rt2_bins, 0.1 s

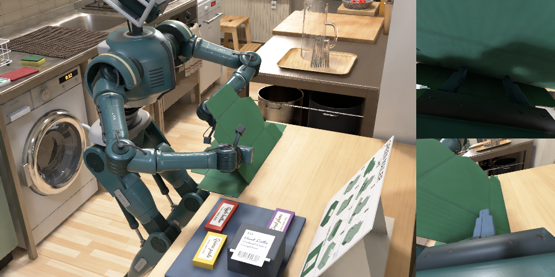R 464 -115 885, -10 93 -34, 99 11 1, 0. L 449 -7 818, 78 -3 -62, 3 100 0, 80. Base. Camera 945 -1433 1682, -37 80 -47, 91 40 -2

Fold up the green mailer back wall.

0 145 124 130 128 128 127 255 128 128 128 128 128 128 70 128 128 128
